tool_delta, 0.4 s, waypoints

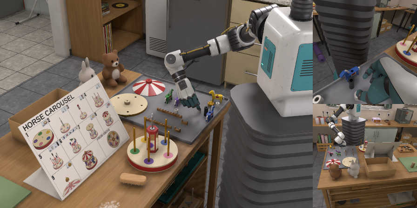R 186 999 1560, 50 87 1, 2 0 -100, 17, tips 15 24 125, 16 69 125, 6 44 75, -10 40 66, -21 39 60. Base. Camera 1860, 0 54 84, 100 0 0

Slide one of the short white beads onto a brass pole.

R504487499500500500501t500500500i500500500m500500500r500500500l500500500 B500500500
